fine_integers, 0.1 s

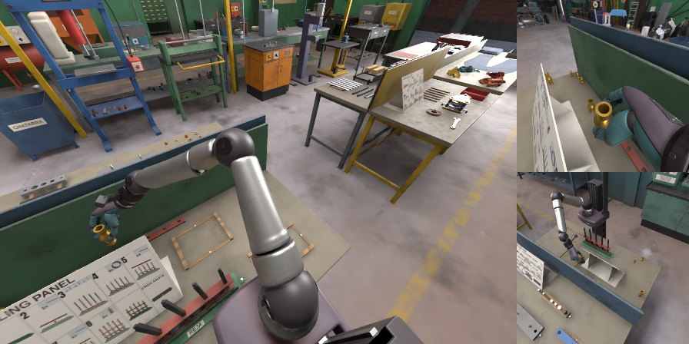R 530 401 256, -40 41 -82, 70 71 2, 28, tips 15 25 124, 24 66 125, 6 68 125, -10 43 56, -22 42 51. Base. Head -31 45. Camera 13 113 856, 60 -37 -71, -52 -86 0
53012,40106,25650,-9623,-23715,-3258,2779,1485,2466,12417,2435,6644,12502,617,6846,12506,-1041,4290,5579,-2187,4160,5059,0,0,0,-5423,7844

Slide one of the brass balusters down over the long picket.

49880,37608,31078,-7889,-24236,-2808,1333,1701,4497,11854,2258,5791,12311,595,5828,12170,-1016,4257,5584,-2129,4117,5081,0,0,0,-5409,7847
